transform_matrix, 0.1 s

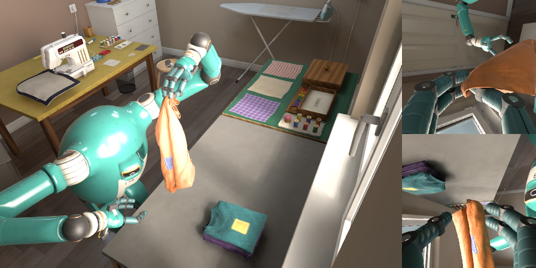R 359 -215 238, 12 84 -54, -99 15 1, 49, tips 0 -34 146, 12 33 147, -12 33 147. L 384 19 575, -1 -90 -43, 1 43 -90, 0, tips 0 5 142, 12 -8 145, -12 -8 145. Base. Camera 905 -628 1066, -42 66 -62, 86 50 -5
right matrix: -0.090 -0.988 0.122 0.359 -0.528 0.151 0.836 -0.215 -0.845 0.011 -0.535 0.238; gripper: 0.049; thumb: 0.000 -0.034 0.146; index: 0.012 0.033 0.147; middle: -0.012 0.033 0.147
left matrix: -1.000 0.010 -0.006 0.384 0.010 0.427 -0.904 0.019 -0.007 -0.904 -0.427 0.575; gripper: 0.000; thumb: 0.000 0.005 0.142; index: 0.012 -0.008 0.145; middle: -0.012 -0.008 0.145
base: 0.000 0.000 0.000

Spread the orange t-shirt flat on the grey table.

right matrix: -0.090 -0.988 0.122 0.359 -0.528 0.151 0.835 -0.215 -0.844 0.010 -0.536 0.238
left matrix: -1.000 0.010 -0.005 0.383 0.009 0.427 -0.904 0.019 -0.007 -0.904 -0.427 0.574; thumb: 0.000 -0.010 0.134; index: 0.012 0.006 0.139; middle: -0.012 0.005 0.139
